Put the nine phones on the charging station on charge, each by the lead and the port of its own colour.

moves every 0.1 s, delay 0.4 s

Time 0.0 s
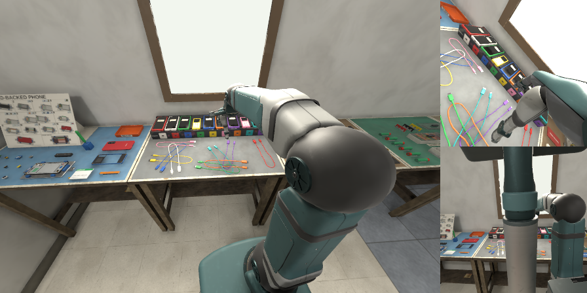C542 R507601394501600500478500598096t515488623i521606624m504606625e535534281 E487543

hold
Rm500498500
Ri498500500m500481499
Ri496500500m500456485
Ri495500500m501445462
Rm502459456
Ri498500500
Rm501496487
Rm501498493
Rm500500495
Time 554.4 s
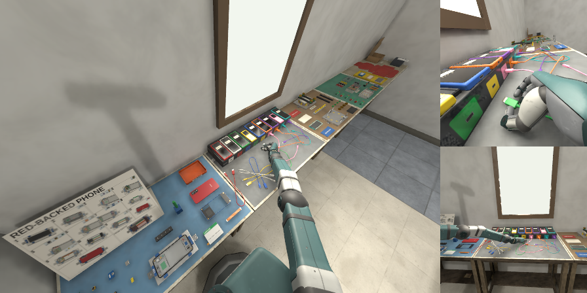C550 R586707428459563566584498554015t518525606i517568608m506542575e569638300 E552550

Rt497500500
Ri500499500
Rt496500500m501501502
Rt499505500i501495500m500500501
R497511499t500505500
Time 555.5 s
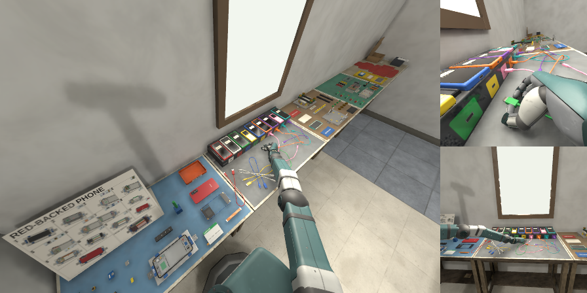C550 R586707428459563566584498554008t518530607i518563608m506543573e569637300 E552550

Rt499505497i501493497m500501500
R495515498t500513493i502487493m500500498
Rt501519489i504481488m501500497
Ri504482489m501500497
Rt502519490m501500497
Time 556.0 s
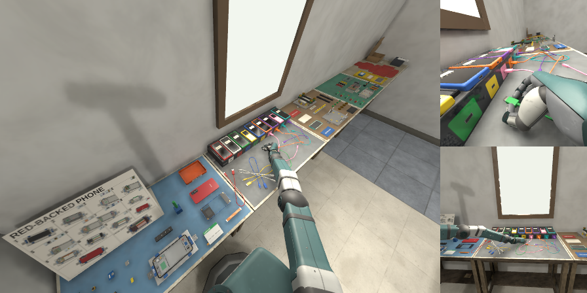C550 R587707428459563566584498554006t519532606i518561608m506543573e569638300 E552550

Rm501500497
Rm501500497
hold
hold
hold
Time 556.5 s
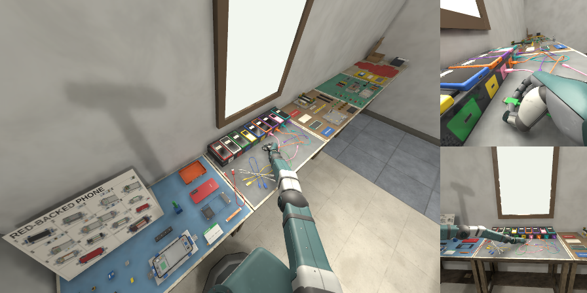C550 R587707428459563566584497554004t519533607i518559607m506544571e569638300 E552550

R494514498499501503500t501520488i504482489m501500497
hold
hold
R497504499497499500500t501522487i504480488m501500497
R495505498494498499500t501522486i504480487
R495502498493498500500m500500497
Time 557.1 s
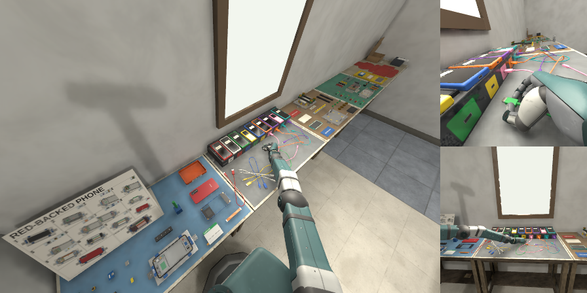C550 R587707428459563566584497554005t519533607i518559607m506545569e569638300 E552550

R495497497494498500500t501523486i504479486m500500497
R495489494496499499500
R493482491499499500500t502521487i504480487m500500497
R485486488500498500500t501517489i503483489
R477496487500497500500t501514492i503486492m500500497
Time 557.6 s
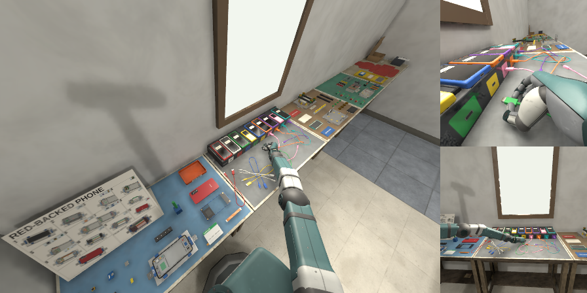C550 R585707426459570559582500557004t519533607i519559608m506545565e569633300 E552550

R472503487500496500500t500511494i502489494
R474503488500497500500
R483502493m500500501
R493501498499499500500
hold
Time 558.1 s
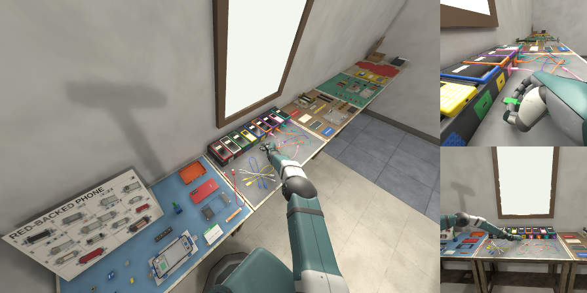C550 R576703420457570557580500560004t519533607i518560609m506545561e566615302 E552550

hold
hold
hold
R499496506504499499500
R497493512508499498500
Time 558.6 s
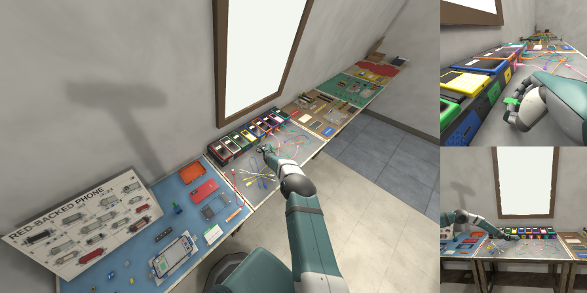C550 R573703419456570556579500561004t518533607i518560609m506545563e564613302 E552550

R496495512507499498500
R497498507503499499500
R498499504
R498500503
R498499502
R498498500
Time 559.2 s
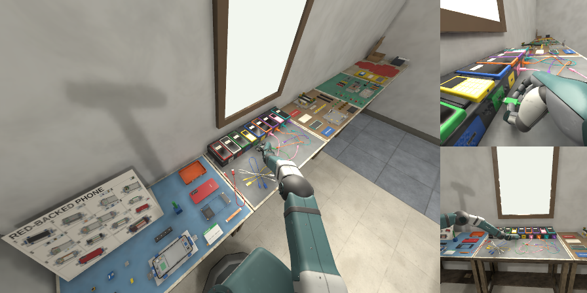C550 R572701423457567561578494562004t518533607i518560609m506545563e564617302 E552550

Rt500510495
R498499500
hold
hold
R499500501t502512494i503487493
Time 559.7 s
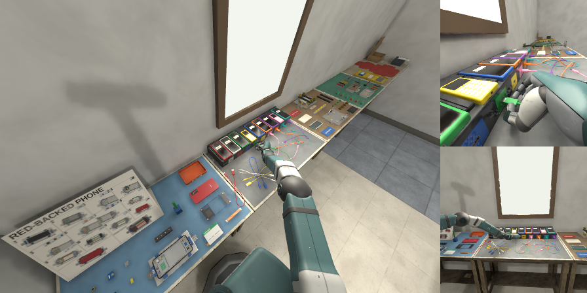C550 R571701424456567561578494563004t518533607i518560609m506545563e563617302 E552550

R499501502t502514492i503485491
Rt502517491i503483490
Rt502518490i502482488
Rt502520488i502480486
R499500500500500499500t502521487
